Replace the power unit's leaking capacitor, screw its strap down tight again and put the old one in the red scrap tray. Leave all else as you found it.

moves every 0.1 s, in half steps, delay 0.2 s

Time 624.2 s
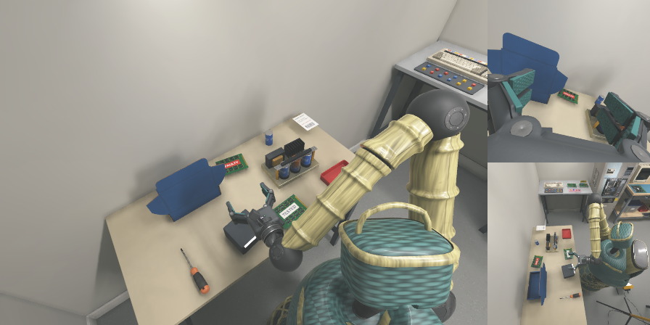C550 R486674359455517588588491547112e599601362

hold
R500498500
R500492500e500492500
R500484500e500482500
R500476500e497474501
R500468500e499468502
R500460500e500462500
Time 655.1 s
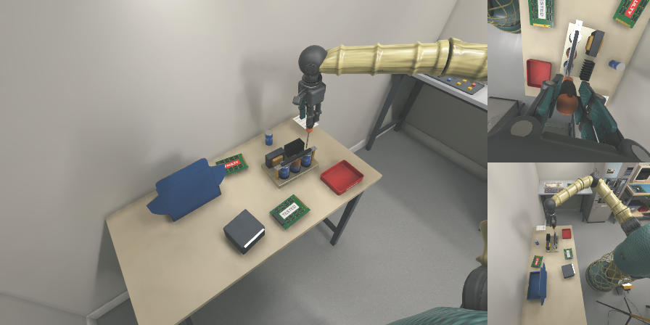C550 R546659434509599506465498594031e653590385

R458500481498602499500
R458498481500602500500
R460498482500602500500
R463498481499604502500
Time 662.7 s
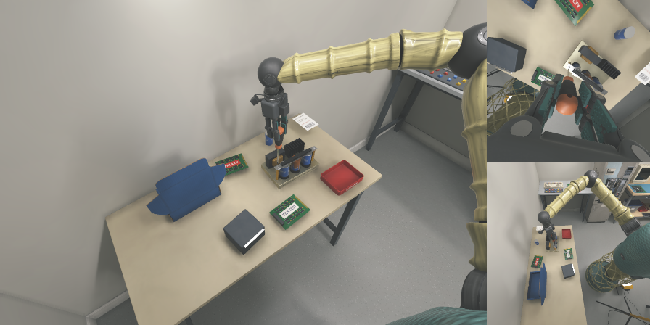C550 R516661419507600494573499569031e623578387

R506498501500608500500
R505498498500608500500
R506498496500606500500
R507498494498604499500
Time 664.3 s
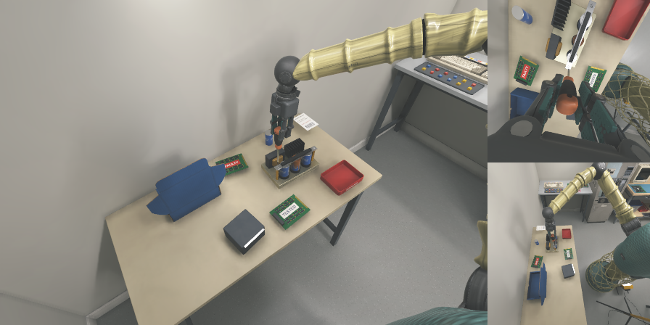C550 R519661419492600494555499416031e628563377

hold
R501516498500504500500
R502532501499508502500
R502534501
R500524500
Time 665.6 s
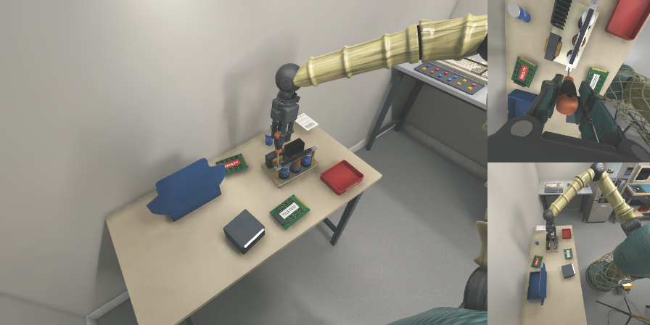C550 R519667419492599493562500422031e627566380

R494506499502392501500
R493506497502392501500
R493506497500392500500
R493506497500392500500
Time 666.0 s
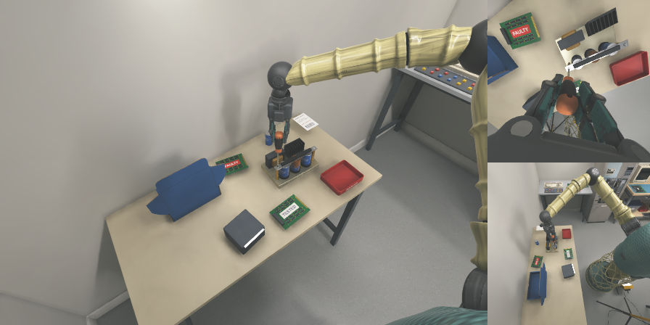C550 R518667420500599490600499491031e625574385

R494506495500392500500
R494506493500392500500
R497506492500392500500
R499506493498392499500
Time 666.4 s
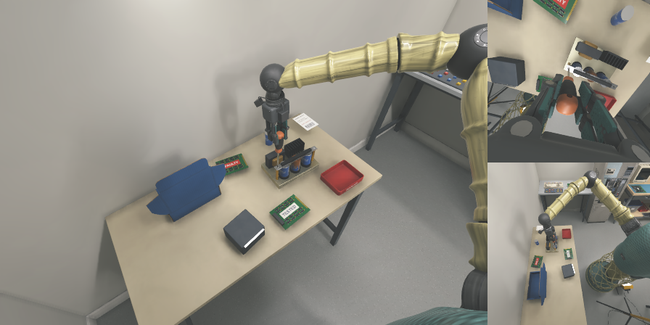C550 R516667420507600494575499566031e623579387

R500506491498392499500
R502506492498392499500
R503506493498392499500
R505506494498392499500
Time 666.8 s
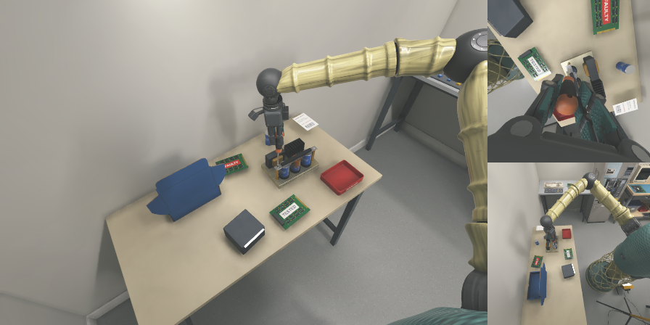C550 R515667418510599501505498600031e623582389

R505504494498392499500
R507504494498392499500
R509504495499394497500
R511504496499396497500e532532506
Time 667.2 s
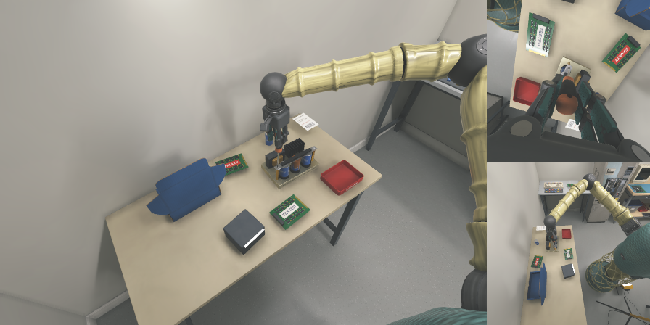C550 R516667416506599509431498572031e628586390

R510504498499398497500
R509504500499400497500
R508504502500402496500
R508504502502402496500
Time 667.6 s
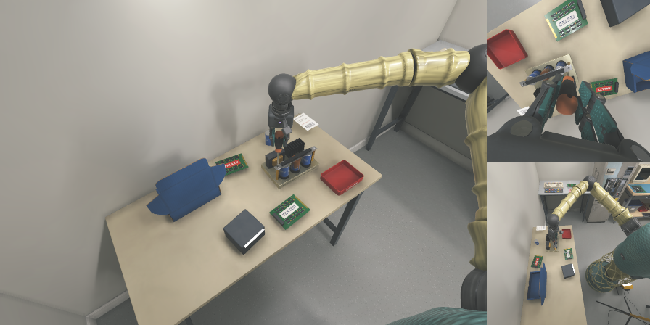C550 R517667416498599511400498502031e636592391

R508504502502424496500
R504504500500464496500
R502496501500490496500
R500484500
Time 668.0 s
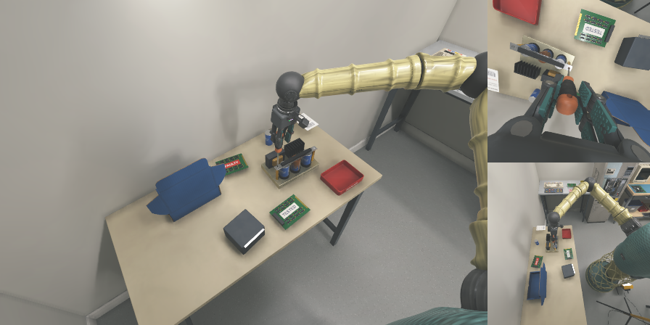C550 R519667416491599508421498439031e642597391

R501472498502522496500
R496468494501560498500
R492474494501588498500
R488484497500598500500e472474498
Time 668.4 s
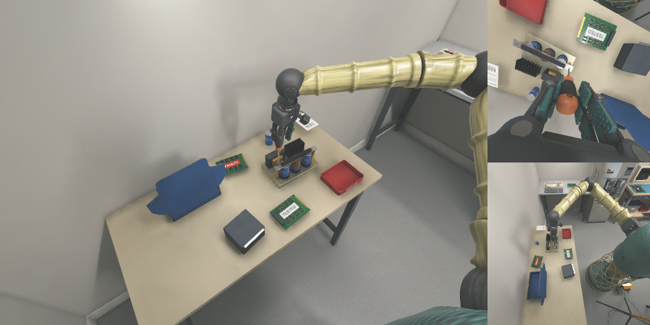C550 R519664416493599508419499441031e641595390

R490494498500600500500
R494500499500602500500
R493498501500604500500
R491498500499604502500
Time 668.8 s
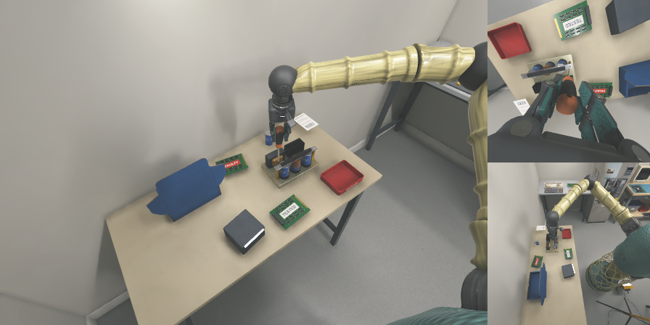C550 R517661416500599511400500507031e635589390

R490498502500608500500
R494500504500610500500
R495498506500610500500
R497498507499610502500
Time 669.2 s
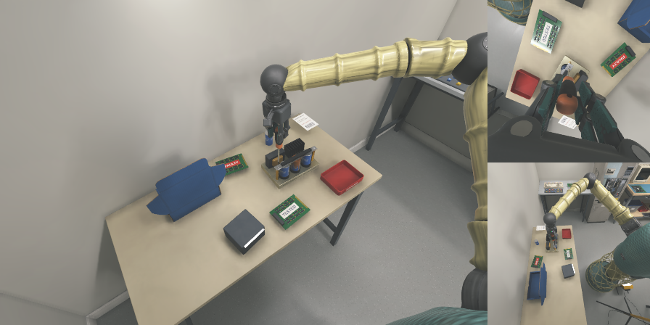C550 R516661416508599507436499577031e628583389

R498498508500610500500
R502500505500610500500
R502500505500614500500e501490494
R504498506500614500500
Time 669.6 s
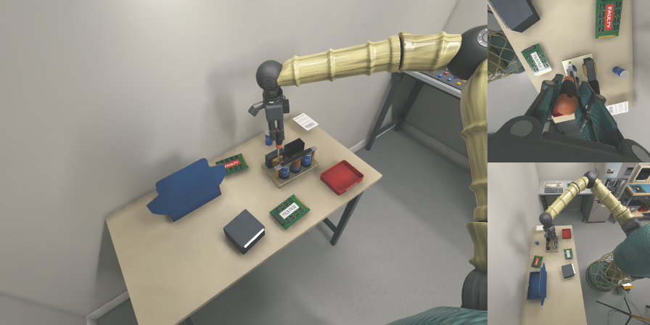C550 R515660418510599499514499599031e623579387

R505498504500612500500
R505498503500610500500
R506498501500610500500
R507498499500610500500
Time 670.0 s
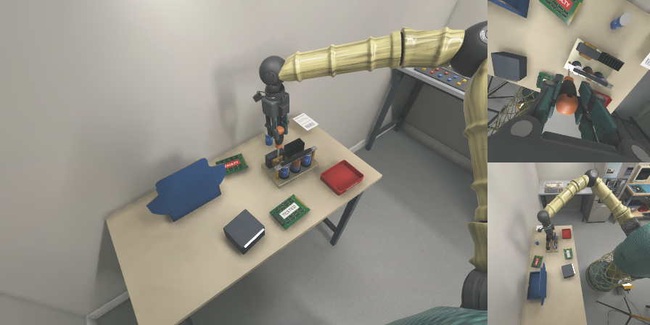C550 R516661420506599492584499554031e624576386

R508498497500610500500
R507498494500610500500
R505498494500606500500
R503498493500604500500
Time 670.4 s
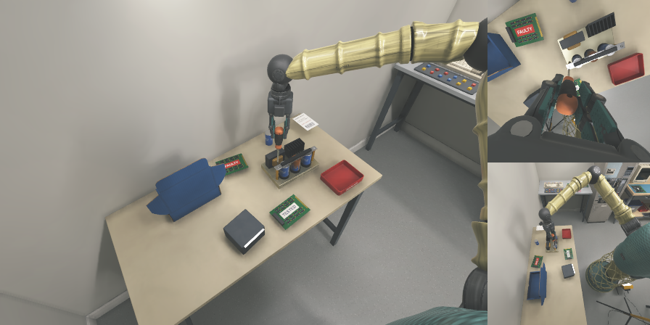C550 R518661420498600490596500473031e627570382

R503498495500570500500
R502498496500528500500
hold
hold
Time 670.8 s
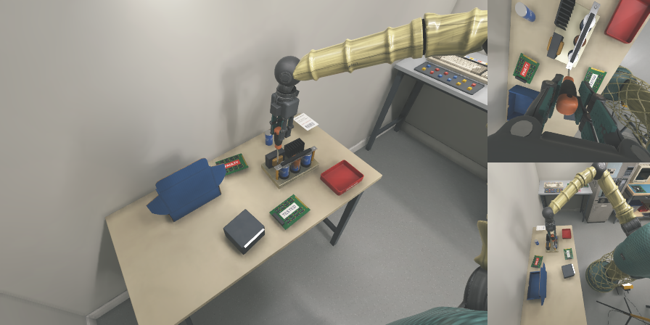C550 R519660419492599495557500418031e627562377

R502516501497504501500
R502530501497508501500
R500532500500506500500
R500524500
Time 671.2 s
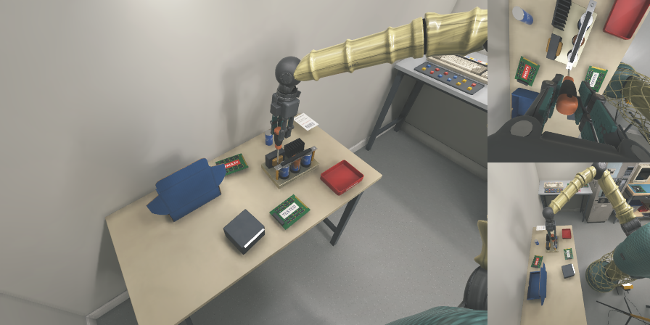C550 R519662419491599494553500415031e628562377

R498512499
hold
hold
R500506500
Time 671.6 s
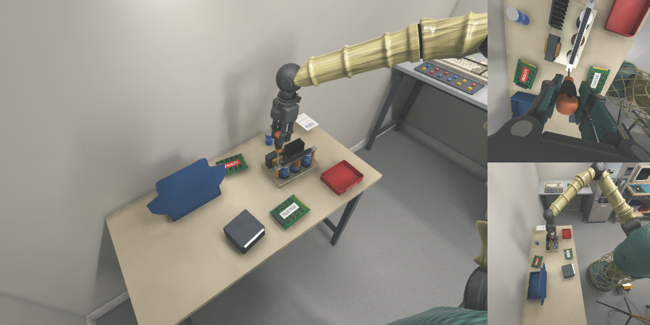C550 R520667419491599494551500414031e627564378

R500506500500494500500
R499506502500456500500
R496506505500414500500
R493506506500396500500
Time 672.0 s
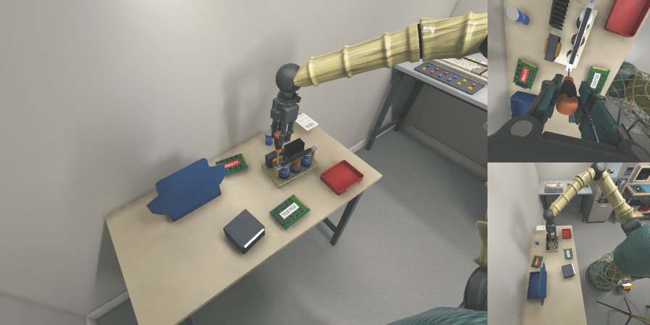C550 R520667419491599494553500415031e627564378

R492506503500392500500
R494506499502390501500
R492506498501390503500
R493506497499392502500
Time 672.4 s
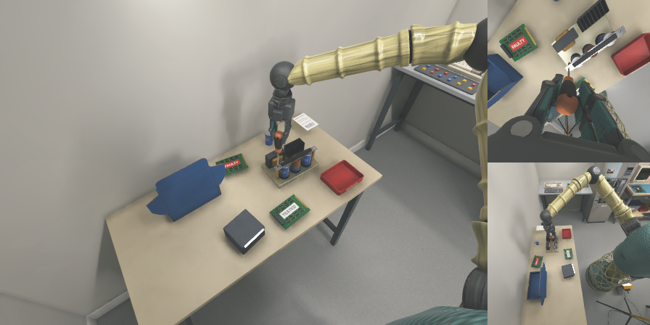C550 R518667420498599490595499470031e626572383

R493506497500392500500
R494506495500392500500
R494506493500392500500
R497506492500392500500
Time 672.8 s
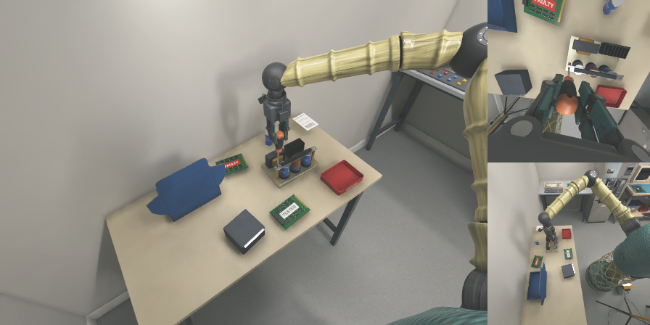C550 R516667420505599491587500549031e623578387

R499506493500392500500
R501504494498392499500
R503504493498392499500
R503504493500392500500
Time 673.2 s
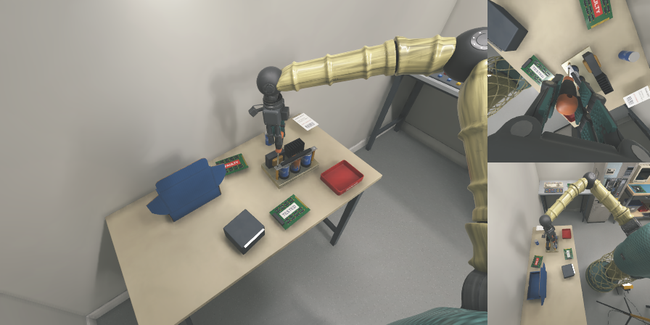C550 R515667418510600499525499597031e623581388

R504504491500392500500
R505504494498392499500
R507504494499392497500
R508504497499394497500
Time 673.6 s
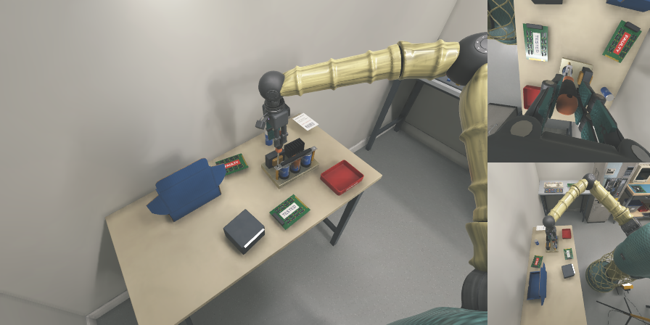C550 R516667417508599507447498585031e627585390

R510504498499396497500
R510504498499398497500
R509504500499400497500
R508504502500402496500e526530505
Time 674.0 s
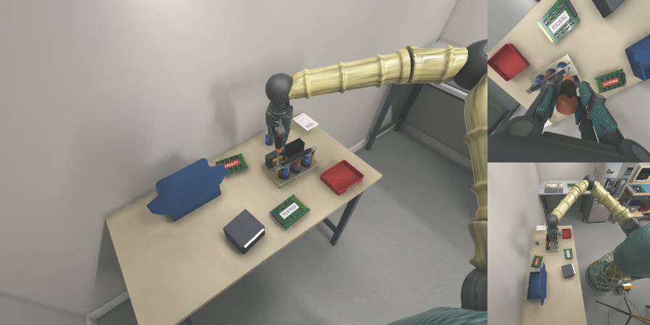C550 R517667416500599511402498522031e634589390

R510504502500402496500
R508504502500424496500
R504504502500462496500
R502496501
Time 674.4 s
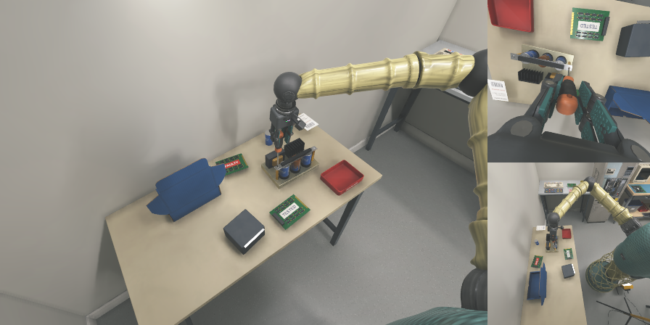C550 R518667416493599508414498450031e641596391

R501484498502498496500
R501472498502520496500
R497468497501560498500
R492472494500588500500
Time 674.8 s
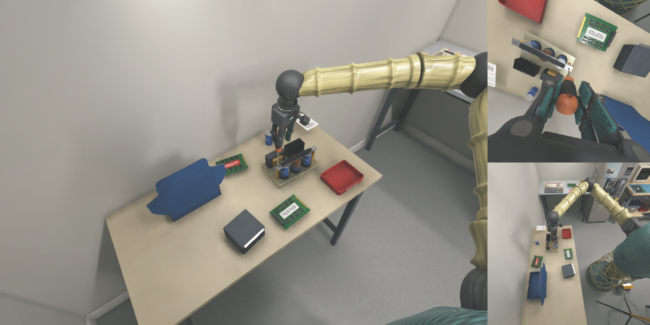C550 R519666417492599507423499436031e641596391

R489484495500596500500
R490494498500600500500
R491500500500602500500
R493498501500604500500e466480497
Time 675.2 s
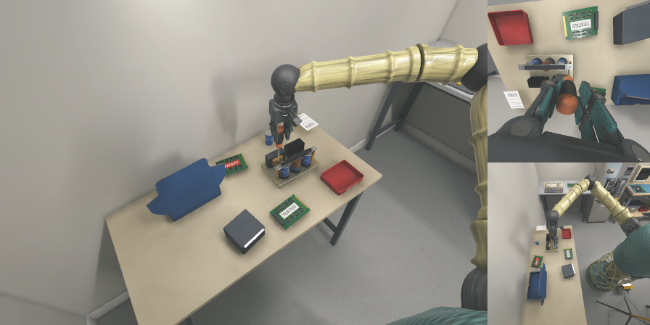C550 R518660416498599510401499488031e637589390

R493498501500606500500
R492500503500608500500
R493500506498610499500
R495498506498610499500
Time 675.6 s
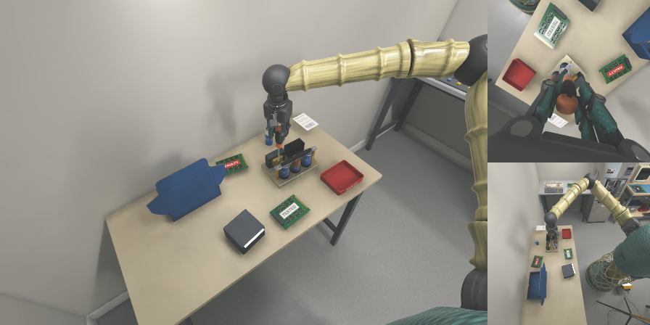C550 R516660416506599508422500562031e630584389

R497498507500610500500
R497498505500614500500
R500498504500614500500
R504500506500614500500
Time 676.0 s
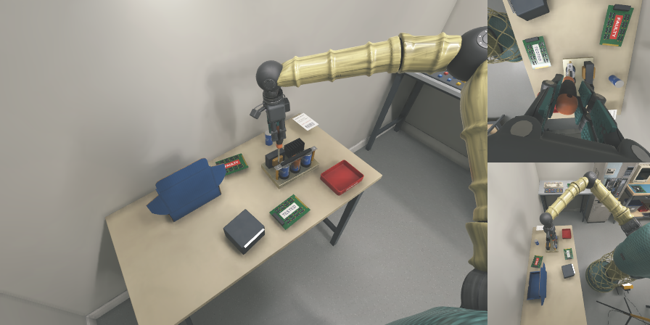C550 R515660418511599500494500600031e624580388

R504498506500614500500
R505498504500612500500
R505498503501612498500
R506498501498610499500
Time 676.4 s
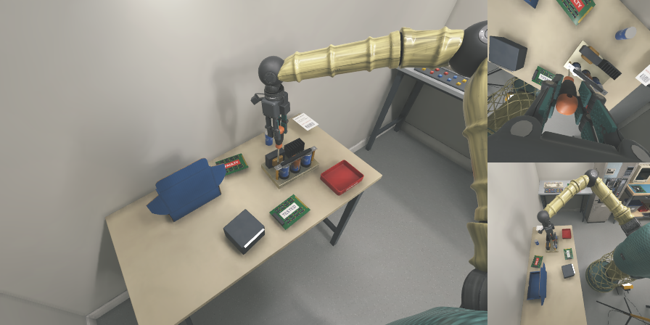C550 R516660420507599492572500569031e623576386

R507498499498610499500
R508498497500610500500e517474483
R507498494500608500500
R507498494500606500500
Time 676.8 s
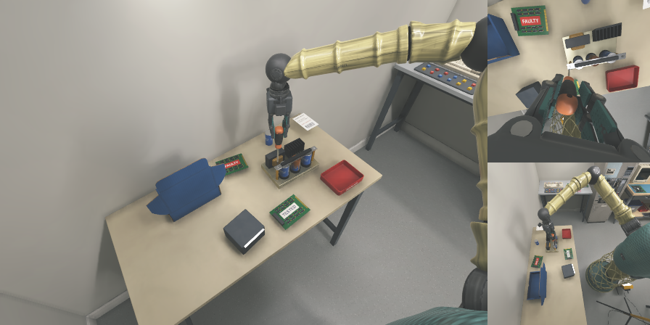C550 R517660420499599489600500492031e625570382

R505498494498600499500
R503498495498566499500
hold
R498500499501504498500
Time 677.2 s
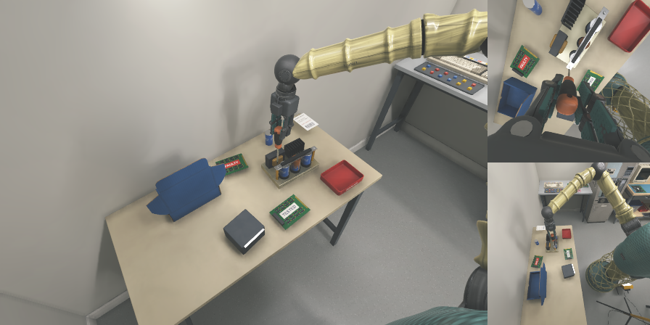C550 R519660420491599493564500423031e628562377

hold
R498498499500500500500
R501498498
R503512499500504500500
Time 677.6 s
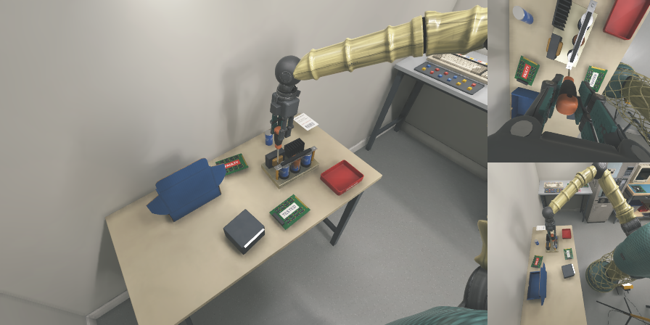C550 R519661419492599494555500416031e627561376

R502530501500508500500
R500532500
R500526500
R499514497
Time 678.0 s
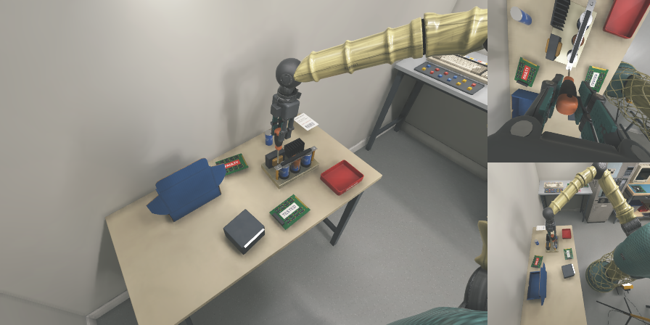C550 R520664419491599494552500415031e626561377

hold
R499506497500500500500
R500506500
R500506500500494500500
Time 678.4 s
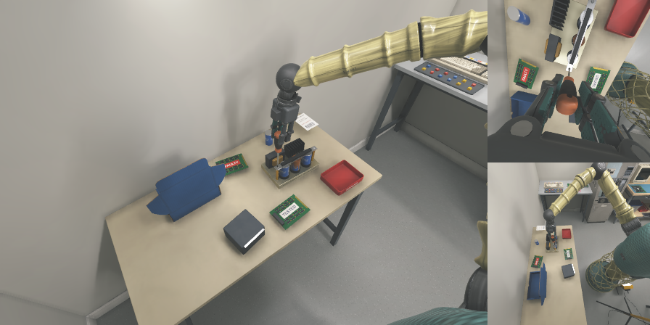C550 R520666419491599495552500414031e626562377

R497506501500460500500
R496504505500418500500
R493504506500398500500
R494504504500394500500
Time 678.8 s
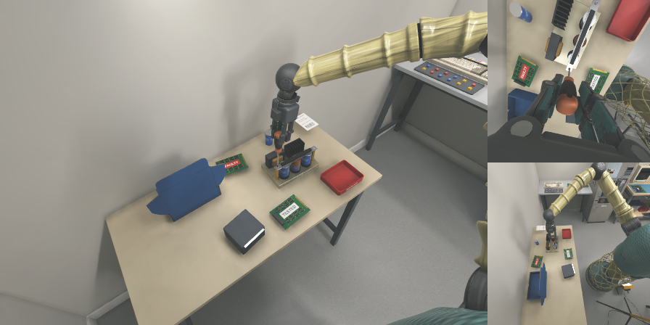C550 R519666419492599494562500422031e626564378

R494504499501392503500
R492504498501390503500
R493504497502392501500
R493504497500392500500
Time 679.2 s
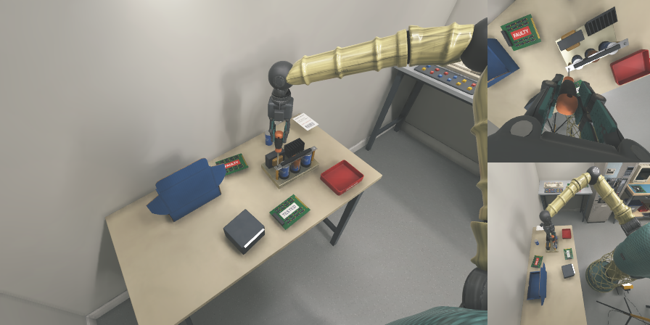C550 R518666421499599490599500488031e625573384

R494504495500392500500
R494504493500392500500
R497504492500390500500
R497504492500392500500
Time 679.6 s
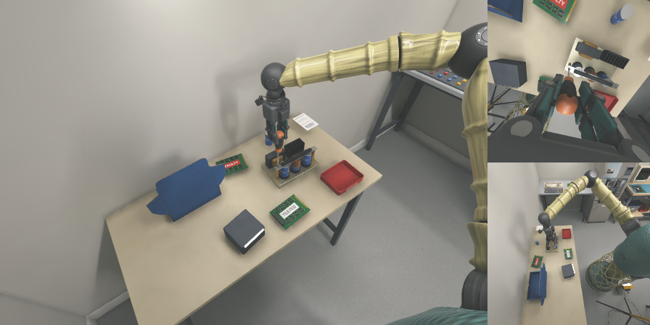C550 R516666420506600493577500564031e623578387

R500504491500392500500
R502504492500392500500
R503504493499392497500
R505504494499392497500
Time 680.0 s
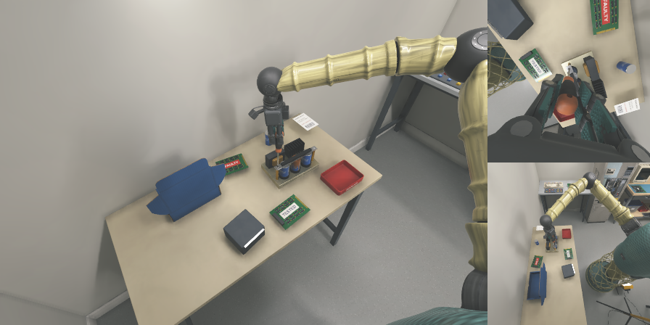C550 R515666418509600500506499600031e623582389

R505504494501392498500
R507504494501392498500
R509504495499394497500
R510504498499396497500
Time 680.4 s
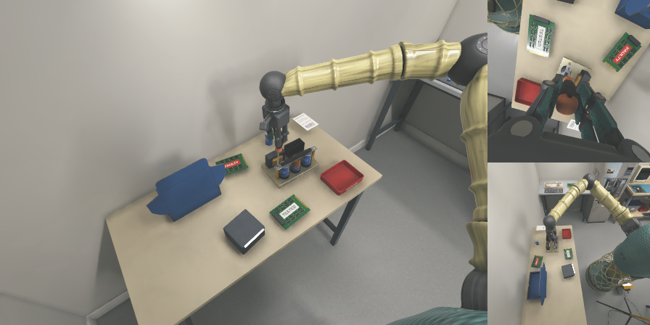C550 R516666417506600508432499573031e628585390

R510504498499396497500
R509502500499396497500
R508502502500398496500
R508502502502400496500
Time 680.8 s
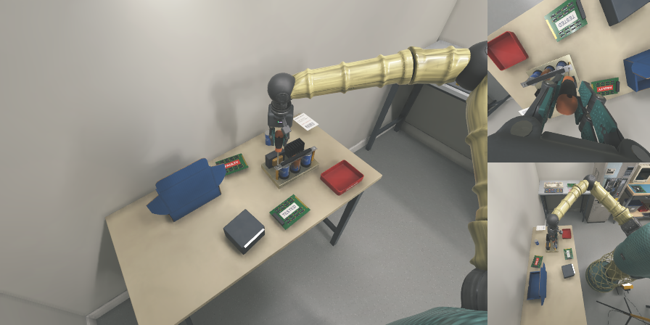C550 R517667416499599510400498504031e636590390

R508502502502424496500
R504502500502464496500
R502496501e495504502
R500482500
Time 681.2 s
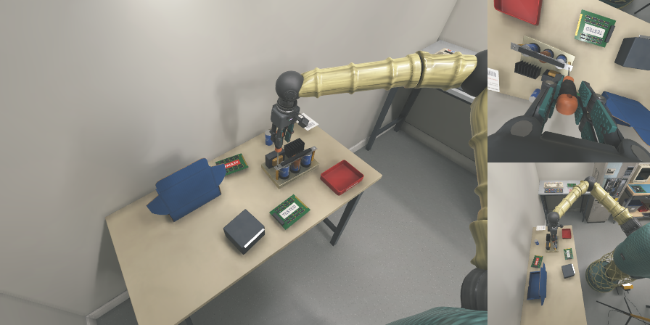C550 R519667416492599507420498440031e641595391

R501470498500522496500
R495468496502560496500
R492474494501586498500
R489484495500596500500
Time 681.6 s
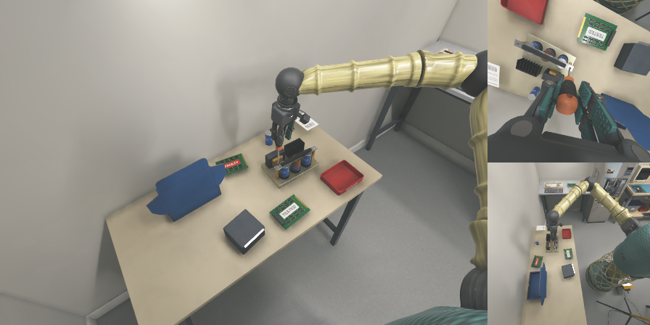C550 R519663417494600507419499441031e641594390

R492494498500600500500
R493498501500602500500
R491500500500604500500
R491500500500606500500e468482498
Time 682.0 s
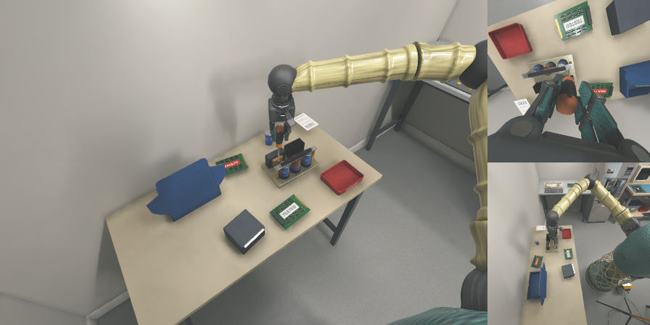C550 R518660416501599510400500508031e635587389

R490498502500608500500
R494498504500608500500
R497498507500610500500
R497498507500612500500
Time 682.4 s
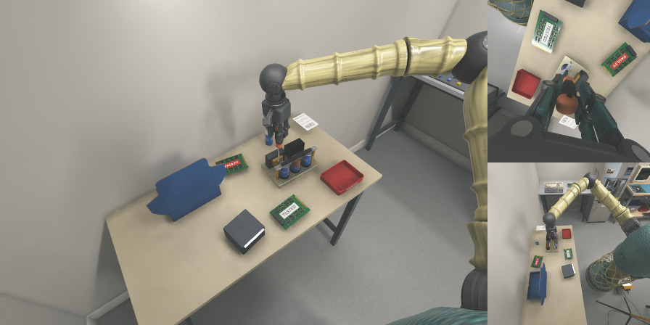C550 R516660417508599506436500577031e627582388

R497500505500612500500
R501500507500614500500
R504498506500616500500
R504498506500614500500
